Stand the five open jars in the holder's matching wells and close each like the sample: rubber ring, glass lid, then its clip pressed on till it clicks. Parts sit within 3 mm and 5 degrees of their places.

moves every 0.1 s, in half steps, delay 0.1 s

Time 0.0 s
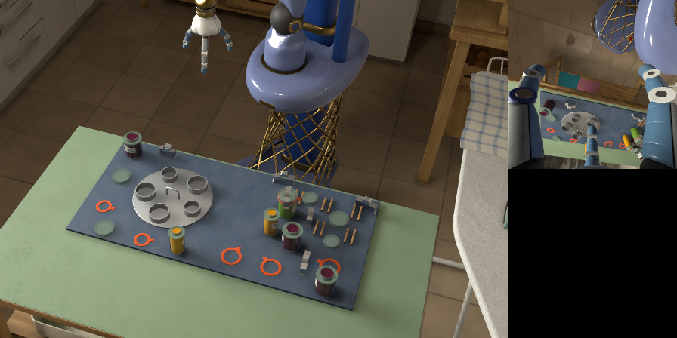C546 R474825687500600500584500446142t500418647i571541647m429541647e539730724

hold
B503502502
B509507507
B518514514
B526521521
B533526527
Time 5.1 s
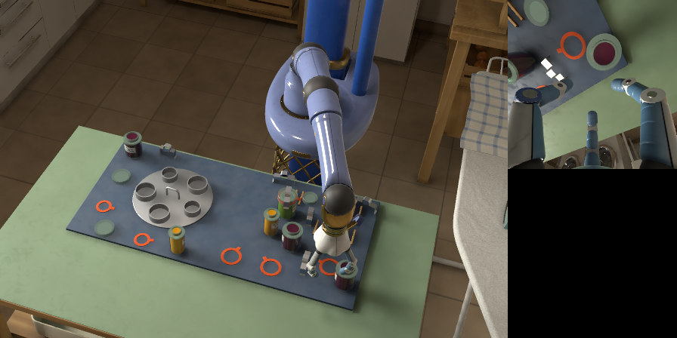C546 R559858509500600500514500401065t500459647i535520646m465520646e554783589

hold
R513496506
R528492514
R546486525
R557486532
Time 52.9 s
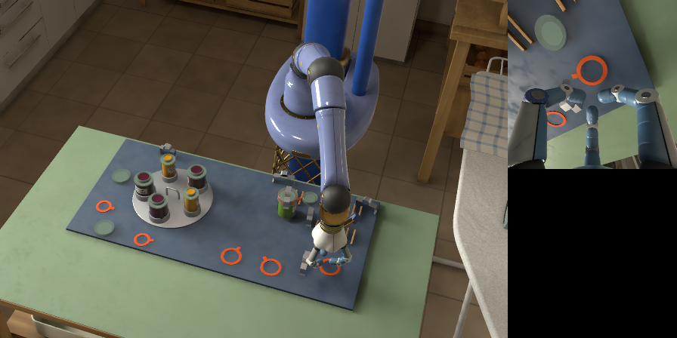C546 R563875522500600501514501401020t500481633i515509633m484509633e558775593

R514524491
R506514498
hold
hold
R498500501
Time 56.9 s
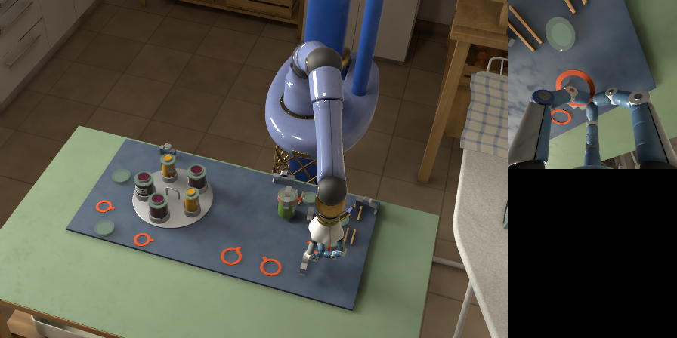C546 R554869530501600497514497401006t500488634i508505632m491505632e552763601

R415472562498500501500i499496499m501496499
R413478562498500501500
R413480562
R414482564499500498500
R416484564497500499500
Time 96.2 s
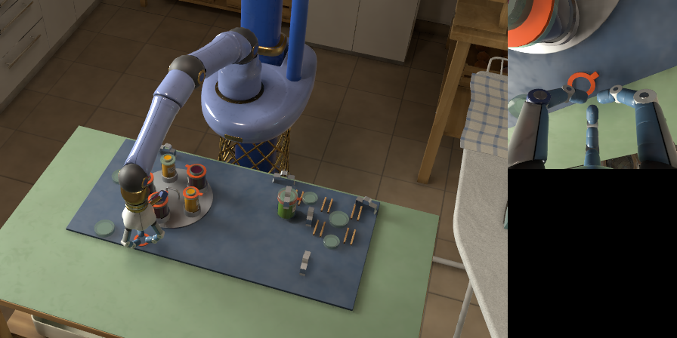C546 R435881544500600500531500405016t500484632i514508633m486508633e466787612

R498522501
R500516500
R500510500t500503500i498498500m502498500
R500506500t500505500i496497500m504497500
Rt500505500i496497500
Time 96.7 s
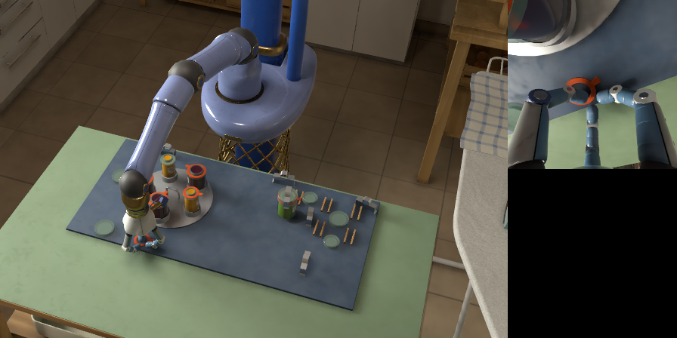C546 R435886544500600500531500405012t500486632i512507633m487507633e465790612

Rt500504500i495498500m504498500
Rt500502500i498499500m505498500
Rt500501499i497498498m503499498
R500500500t500503497i495497495m505497495
R500498500i496497496m502497496
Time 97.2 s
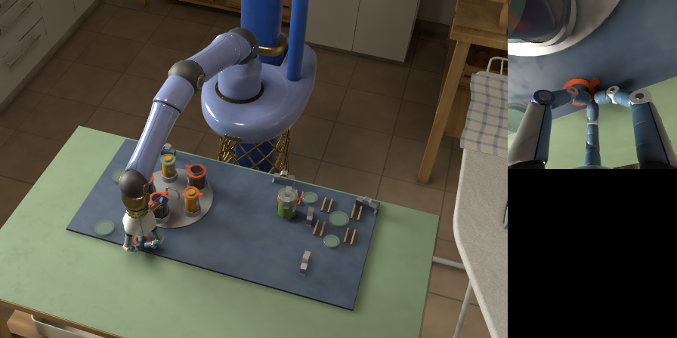C546 R435886544500600500531500405007t500488633i510506633m491506632e465790612

Rt500502498i497498497m500498498
Ri498498498
R500498500t500503498m500498500
R500494500
R500490500
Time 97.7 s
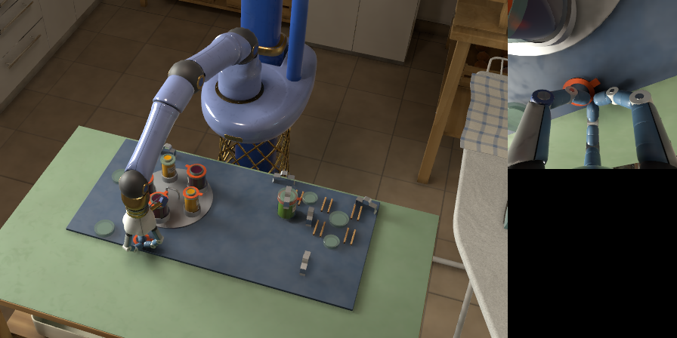C546 R435886544500600500531500405006t500488633i509506632m491506632e465790612

R500484500i499497499
R500480500
R501486502m500497499
Rt500504497
R500500500
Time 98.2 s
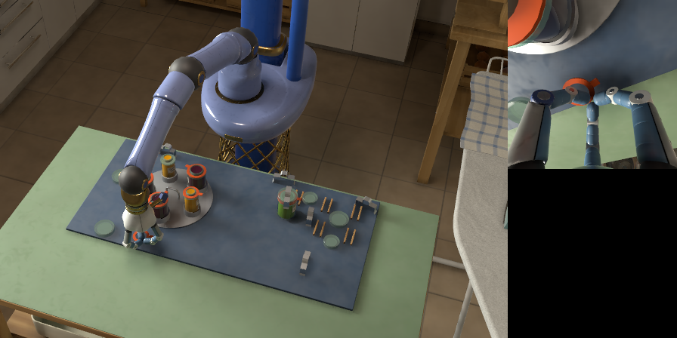C546 R435882544500600500531500405006t500488633i509506632m491506632e466788612

hold
R500496500
R501484502
R501470502i499497498m499497500
R501448508498500501500
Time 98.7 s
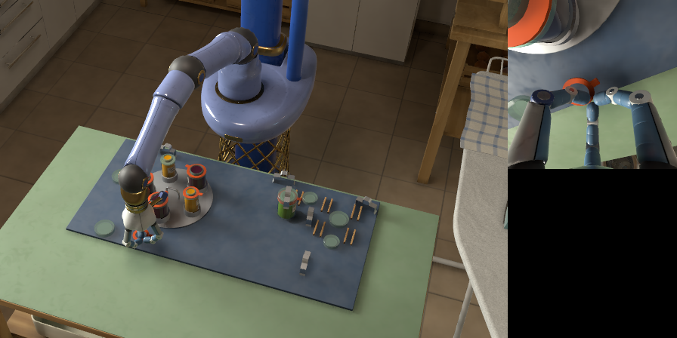C546 R435879544500600500531500405006t500487633i509506632m491506632e466786613

R504432518497500499500
R508422537495500497500
R512424557493500498500e516400556
R518438576492500496500
R521454590492500496500
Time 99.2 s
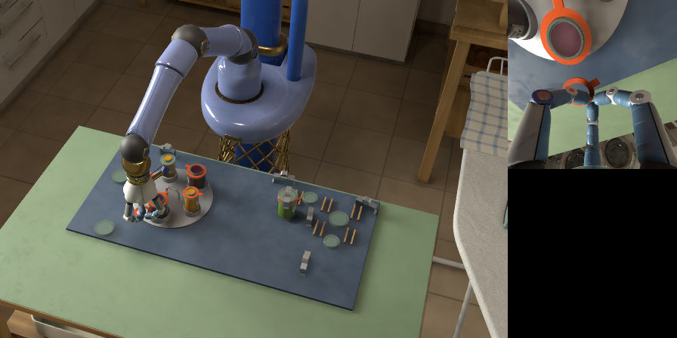C546 R437861556501600494530494405006t500487633i509506632m491506632e469763625

R521468598494500496500
R522476600494500496500
R524484599494500496500
R523488602495500497500
R523492604494500496500
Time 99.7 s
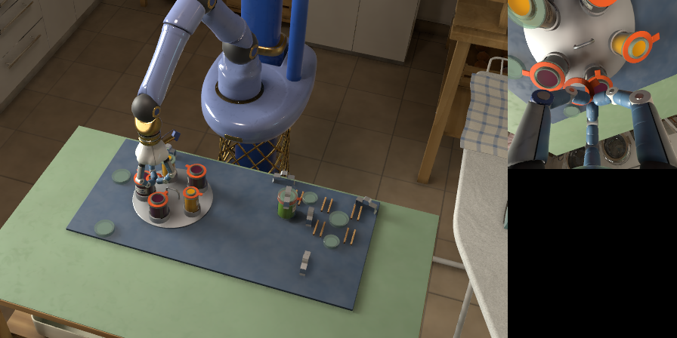C546 R443856579503599487530487406006t500487633i509506632m491505632e472747642

R523496602494498496500
R519504591492498496500
R516510577492500496500
R511516553
R505518530497500497500
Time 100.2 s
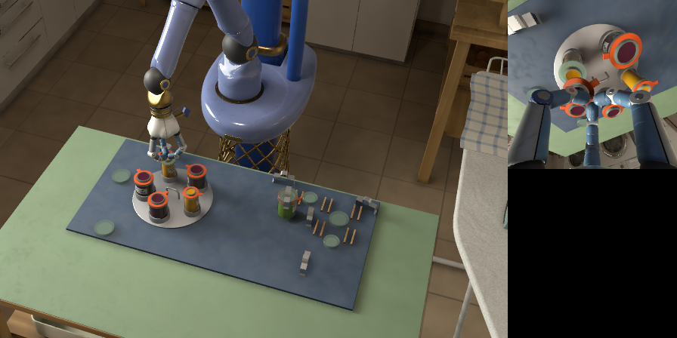C546 R449856602506598480530479407006t500487633i509506632m491505632e478737661

R502512512
hold
hold
hold
R500500500
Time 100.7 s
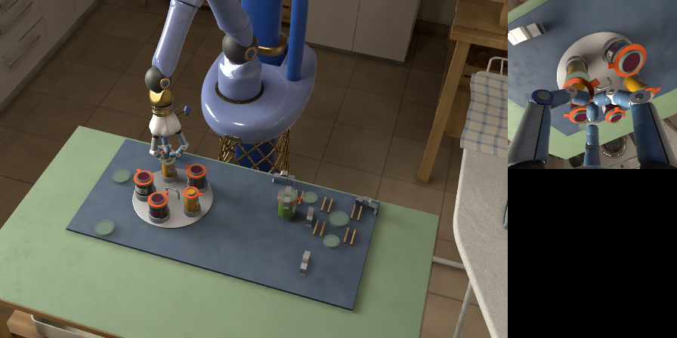C546 R449858605507597479530477407006t500487633i509506632m491505632e477737662

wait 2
R499504498
R501510496
R501512496
R499514498
R500512500
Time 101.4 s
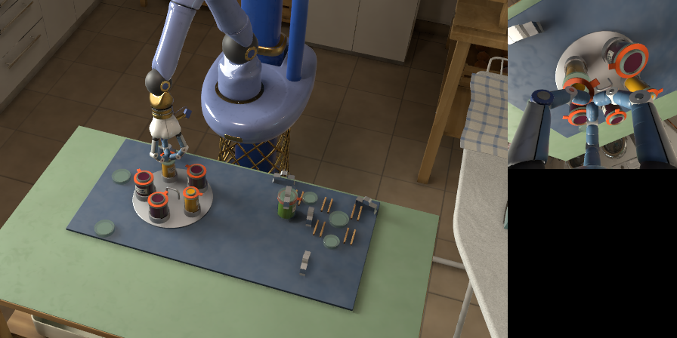C546 R449860604507597479530478407006t500487633i509506632m491505632e476737661

R500508500
R501504502
hold
R500500500
hold
Rt500504497i500497499m500498499
Rt500501499i500499500m500499500
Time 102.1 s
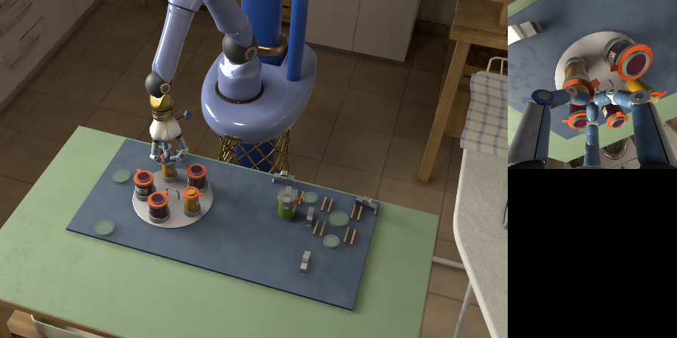C546 R449862604507597479530477407007t500487633i509506632m491506632e474738660

Rt500499500i501500500m499500500
Rt500498500i501501500m499501500
Rt500498500i502501500m498501500
Rt500497500i504502500m496503500
Ri504502501
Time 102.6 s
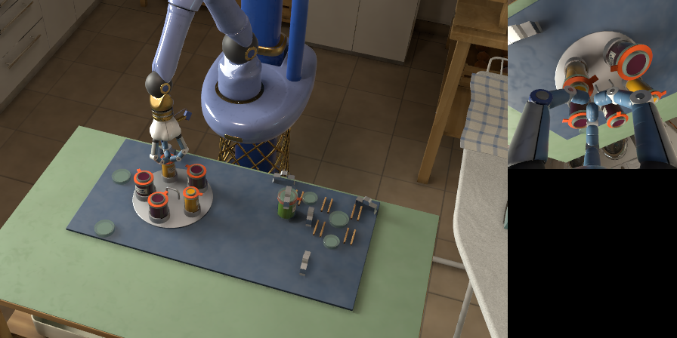C546 R449862604507597479530477407010t500485633i510506632m490506632e474738660

hold
Rm498501501
hold
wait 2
R500484500
R500468500
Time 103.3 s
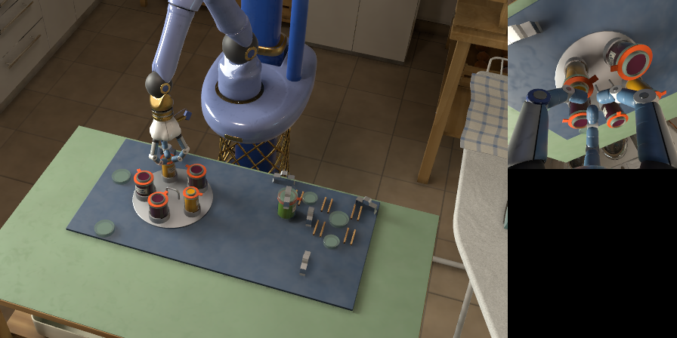C546 R449862604507597479530477407016t500484633i514508633m486509633e474738660

R500462500
R500466500
R500480500
R500492500
hold
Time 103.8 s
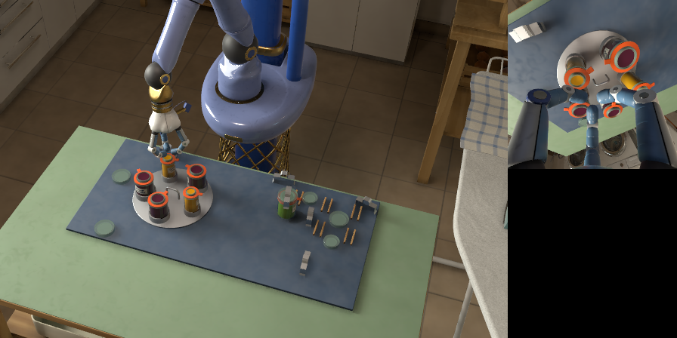C546 R449854604507597479530477407016t500484633i514508633m486509633e479735664

hold
Ri501500500
Rt500492506i507504506m493504506
Rt500477513i525514515m476514515
Rt500452516i543525516m457524516
Rt500445508i544526508m456525508
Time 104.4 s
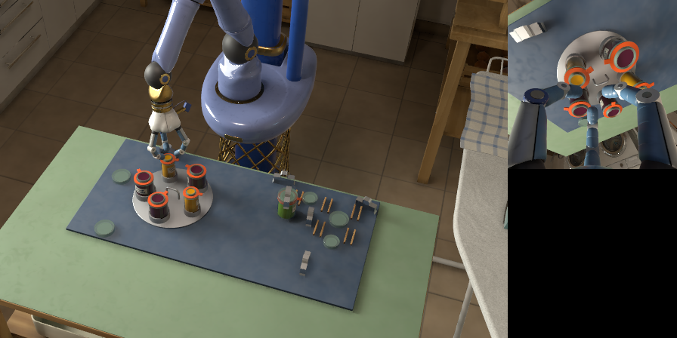C546 R449854604507597479530477407066t500460646i536521647m464521648e479735664

Ri535520499m465520499
Rt500479496
Rt500493498i509505498
Rm497502499
hold
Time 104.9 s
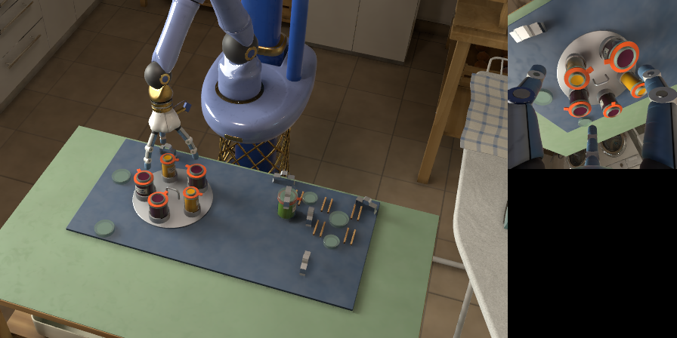C546 R449854604507597479530477407142t500418647i571541647m430541647e479735664

Rt500502500i499500500m501500500
R510500497t500512500i494497500m506496500
R525500494503502501500t500513500i490494500m510494500
R547498489505502503500t500511500i491494500m509494500
R568498482506502500500t500507500i491495500m509495500
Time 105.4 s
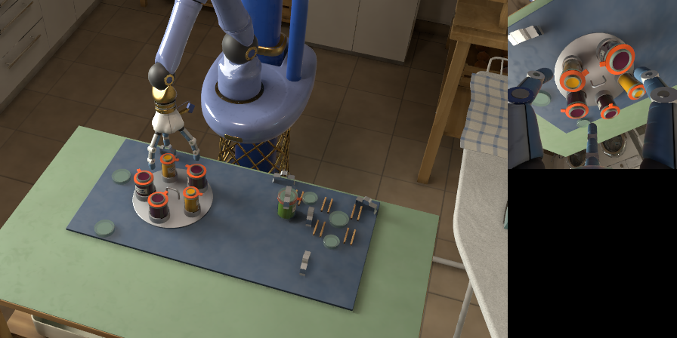C546 R453854603506598480529479407127t500430647i563536647m437536647e480735664

R586498479506502500500t500505500i491495500m509495500
R597496475504502501500t500504500i491495500m509495500
R605494472504502501500t500505500i491495500m509495500
R606496472504502501500t500506500i491495500m509495500
R606496472504500501500t500507500i491495500m510494500
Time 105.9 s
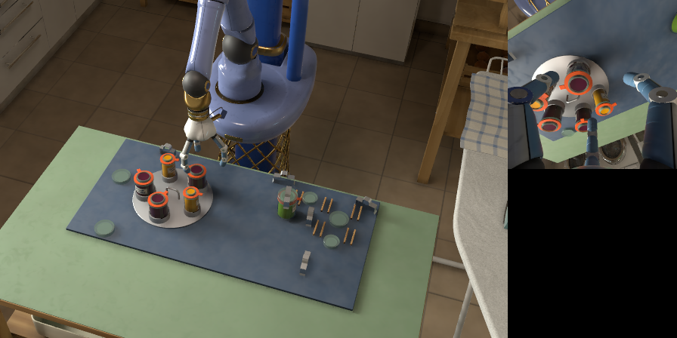C546 R480853596504599485527484405099t500440647i549528647m452528647e491734662

R607496474504500501500t500508500i491494500m510494500
R607498474504502499500t500508500i490494500m510494500
R606498472504502499500t500508500i496498500m504498500
R606498472504502499500t500508500i495498500m504498500
R605498474504502501500t500509500i497498500
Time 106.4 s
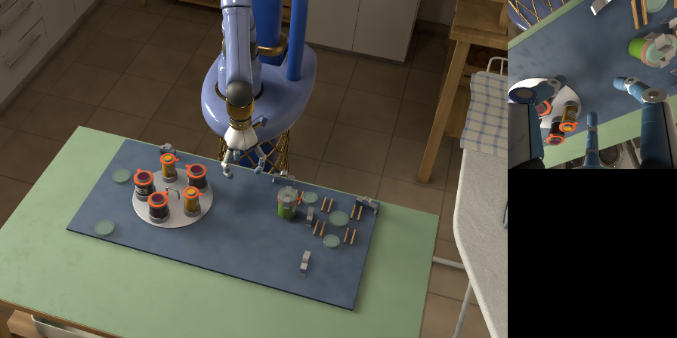C546 R509852588503599489526489404075t500452647i538522647m462522647e498736655

R605500474t500503500i494496499m507496499
R607502474504500499500t500501500i499499500m501499500
R605504474504502499500t500502500
R605504472504502501500t500503500i501501500m498501500
R605508472
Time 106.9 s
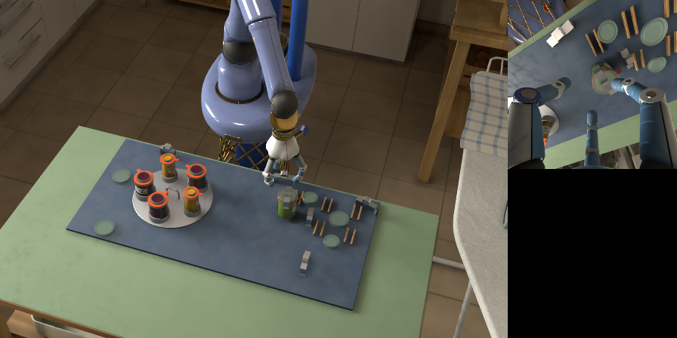C546 R534853581502600493525492403067t500457647i535520647m465520647e505740646

R605512472502500499500
R603518473504502499500
R601524474504502501500
R595538475504502501500
R587554478504502501500
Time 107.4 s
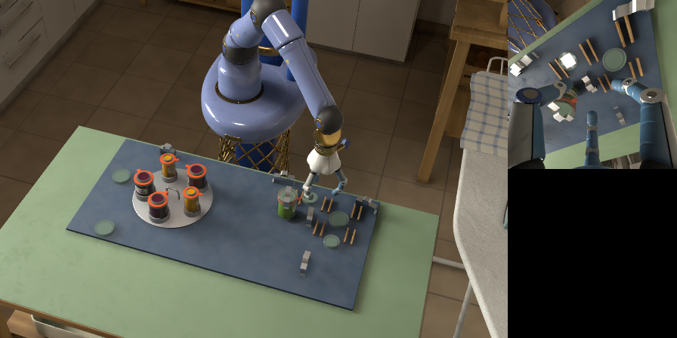C546 R564859573500600498523498403066t500458647i535521647m465520647e522754630

R566566483
R542572488502502499500
R521562493
R508546498
R500524500
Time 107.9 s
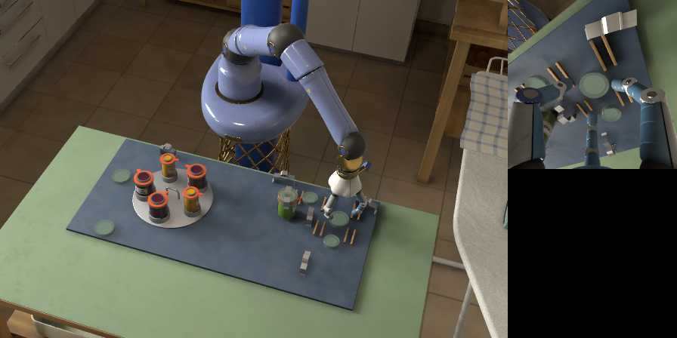C546 R575875570500600500522500402066t500458647i535521647m465520647e532767622

R498508501
hold
hold
hold
R499514496
R498528492t500504500i497498500m503499500
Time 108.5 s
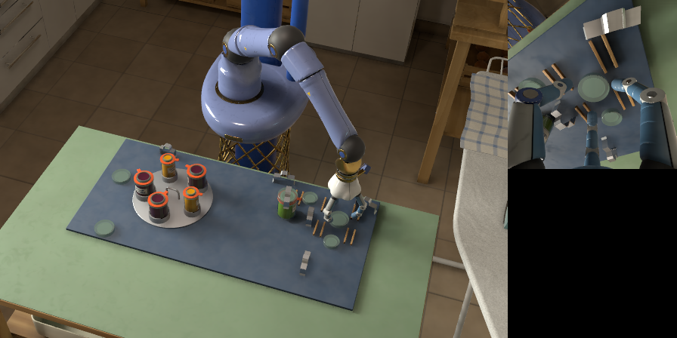C546 R575877570500600500522500402066t500458647i535521647m465520647e532767622

R498530494t500506500i496497500m504498500
R499522498t500506500i496497500m504497500
R501512502t500506500i495497500m504497500
R500506500t500501500i495498500m504497500
R500502500i499500500m505498500
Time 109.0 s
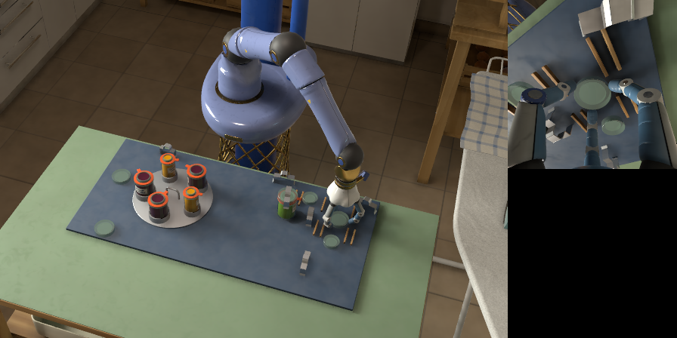C546 R574882569500600500522500402055t500465647i531518647m469518647e533771620

Rt500504499i497498499m502499499
Rt500509498i492495498m506497498
Rt500513496i487492496m511494496
R500498500i486492495m513493496
R500486500
R498468501i487491495
R494444502
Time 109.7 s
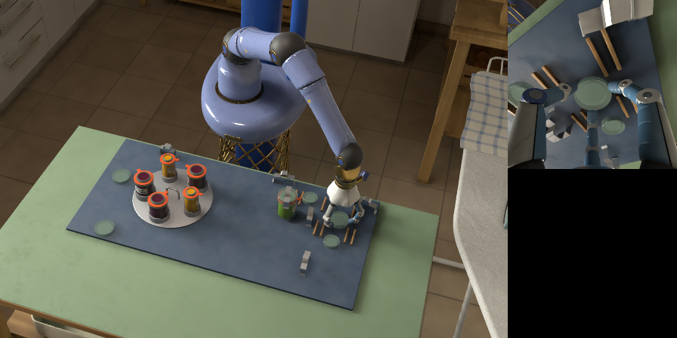C546 R574882569500600500522500402052t500467646i530518647m471517646e533771620

R489424504
R473412507
R454410513503502501500
R432422518
R417440523500502500500
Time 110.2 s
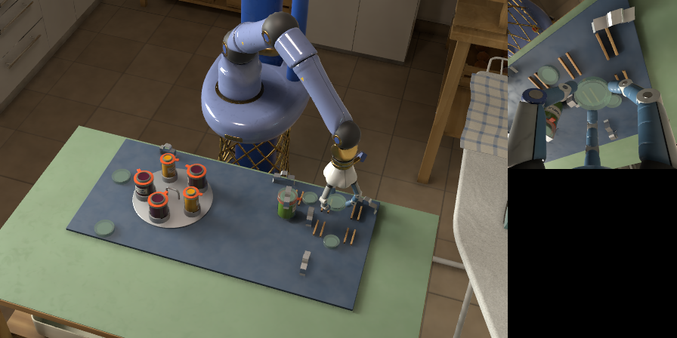C546 R567860571500600500521500402052t500467646i530518646m471517646e523755629

R406460526500502500500
R398472529503504501500
R394482530
R394488528501502502500
R394494528
